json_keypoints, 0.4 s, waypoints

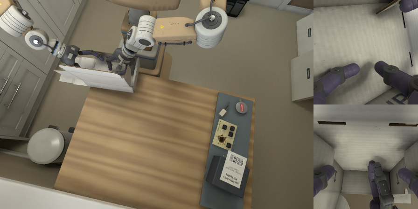R 396 -98 881, -2 74 -67, -100 -4 0, 86, tips 0 -51 146, 0 52 147. L 374 -29 852, 24 -49 -84, -14 -87 47, 20, tips 0 20 146, 0 -16 144. Base. Camera 703 215 1547, -28 -2 -96, -21 98 5
{"right": {"points": [398.6, -186.7, 961.1, 448.8, -95.6, 881.0, 342.4, -99.6, 880.6], "thumb": [0.0, -50.6, 146.3], "index": [0.0, 52.5, 146.9]}, "left": {"points": [345.5, 29.8, 952.6, 371.0, -46.5, 861.4, 376.7, -12.1, 842.8], "thumb": [0.0, 20.1, 146.4], "index": [0.0, -16.0, 144.0]}, "base": [0.0, 0.0, 0.000]}

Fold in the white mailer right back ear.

{"right": {"points": [398.3, -230.8, 960.8, 451.3, -139.7, 880.8, 339.9, -143.5, 880.3], "thumb": [0.0, -53.7, 146.3], "index": [0.0, 54.5, 146.4]}, "left": {"points": [346.0, 32.8, 939.5, 367.6, -62.9, 858.6, 379.6, 10.1, 819.0], "thumb": [0.0, 20.2, 146.4], "index": [0.0, -60.6, 147.5]}}
